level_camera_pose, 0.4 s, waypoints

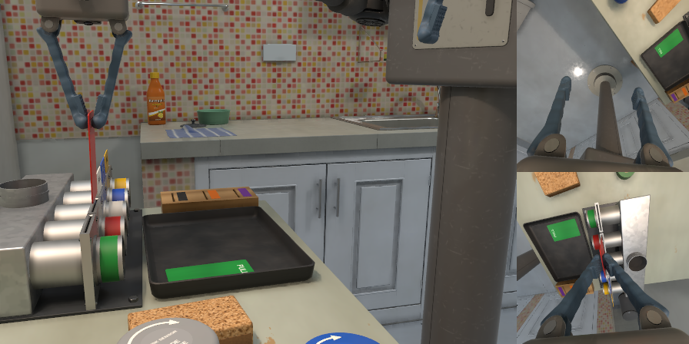R -207 60 584, -2 100 0, -97 -2 -24, 0. L 241 -37 494, 0 100 0, -79 0 61, 124. Camera 1063, 0 22 98, 100 0 0
R448515396498600500403498476000 L560491373500600500421500561124

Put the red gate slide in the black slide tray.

R472517400460591490412459478000
